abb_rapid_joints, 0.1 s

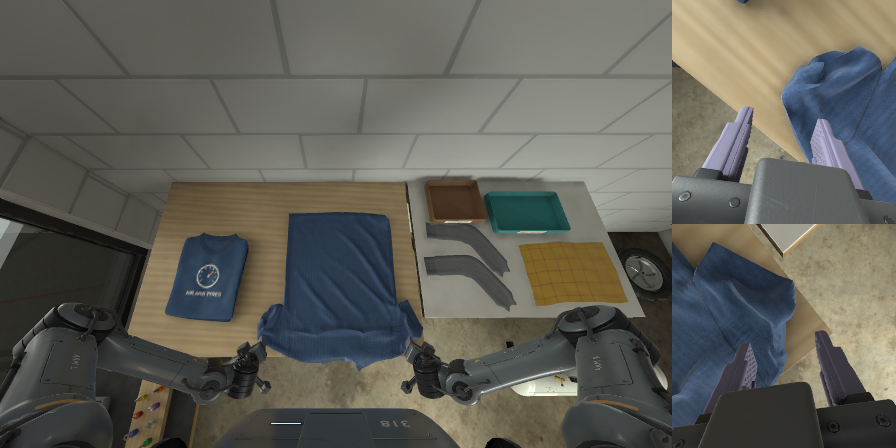R joints 40 48 -139 113 22 -70 130, 110 -286 114, 24 -21 -95, -49 -87 7, 58. L joints 40 48 -140 113 21 -70 132, 110 287 114, 24 21 -95, 50 -87 -7, 58. Torso joints 786. Base. Head 0 69. Camera 216 0 1013, 36 0 -93, 0 -100 0
T_ROB_R: MoveAbsJ [39.6,48.5,-139.4,112.9,22.1,-70.1,129.7], vmax, fine, tool0;
T_ROB_R: g_MoveTo 57.7;
T_ROB_L: MoveAbsJ [40.4,48.0,-140.3,113.0,20.7,-70.3,131.8], vmax, fine, tool0;
T_ROB_L: g_MoveTo 57.6;
Set_torso [785.7];
Set_base [0.0,0.0,0.0];
Set_head [0.0,68.7];

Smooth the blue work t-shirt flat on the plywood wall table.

T_ROB_R: MoveAbsJ [39.8,55.5,-135.2,116.0,15.4,-63.7,122.9], vmax, fine, tool0;
T_ROB_R: g_MoveTo 66.7;
T_ROB_L: MoveAbsJ [41.2,55.0,-137.0,116.2,15.4,-63.7,123.7], vmax, fine, tool0;
T_ROB_L: g_MoveTo 66.6;
